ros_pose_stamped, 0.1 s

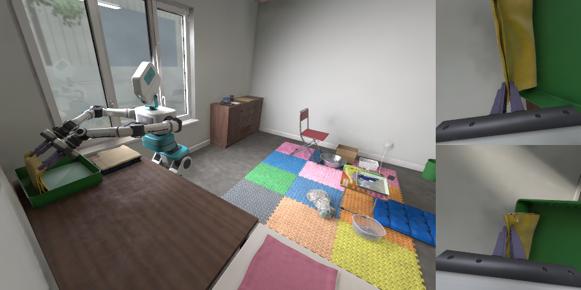R 791 -204 928, 85 -4 -53, -53 2 -85, 9. L 802 19 929, 85 -4 -53, -53 2 -85, 9. Base. Camera 959 1248 1478, -76 -51 -41, -57 82 3
right_pose: {position: {x: 0.7906, y: -0.2039, z: 0.9280}, orientation: {x: -0.604, y: 0.633, z: -0.351, w: 0.333}}
right_gripper: {position: 0.0090}
left_pose: {position: {x: 0.8021, y: 0.0195, z: 0.9289}, orientation: {x: -0.604, y: 0.633, z: -0.352, w: 0.333}}
left_gripper: {position: 0.0091}
base: {forward: 0.0000, left: 0.0000, turn_left: 0.000}

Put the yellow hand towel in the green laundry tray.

right_pose: {position: {x: 0.7764, y: -0.2038, z: 0.9173}, orientation: {x: -0.609, y: 0.639, z: -0.342, w: 0.323}}
right_gripper: {position: 0.0079}
left_pose: {position: {x: 0.7876, y: 0.0209, z: 0.9182}, orientation: {x: -0.610, y: 0.638, z: -0.343, w: 0.323}}
left_gripper: {position: 0.0082}
base: {forward: -0.0001, left: 0.0000, turn_left: 0.000}
